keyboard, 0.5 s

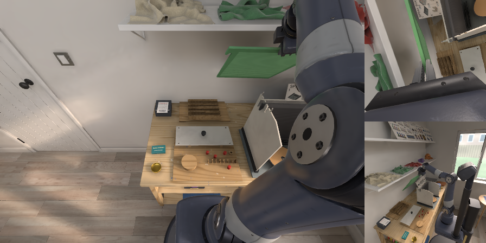R 347 200 509, 34 71 62, -2 66 -75, 7. Base. Head 0 49. Camera 786, 0 75 66, 100 0 0

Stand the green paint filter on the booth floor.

> d104 r31 s47 k10 x7
